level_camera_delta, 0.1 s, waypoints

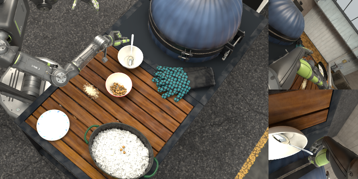R 87 1677 1061, 93 23 28, -36 73 58, 16, tips 15 31 124, 24 62 125, 7 62 125, -10 41 66, -21 40 59. L -141 1432 1084, 8 3 -100, -100 -5 -8, 96, tips 15 12 123, 21 -106 124, 4 -106 125, -13 -107 122, -28 -104 102. Camera 2546, 7 91 41, 100 -8 0

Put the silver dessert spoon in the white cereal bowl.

R493499527500500500501t500500500i500500500m500499500r500499500l500499501 L500500499500500500500
